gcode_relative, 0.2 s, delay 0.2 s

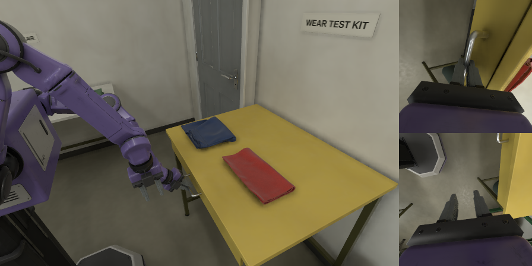R 412 -208 977, 7 0 -100, 100 0 7, 38. L 578 -35 764, 66 0 -75, 75 0 66, 12. Base. Camera 395 -724 1502, 31 79 -53, 91 -40 -8

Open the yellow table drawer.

T2 G91 G1 X-6.3 Y-0.6 Z0.0 A0.0 B0.0 C0.0 S0.0
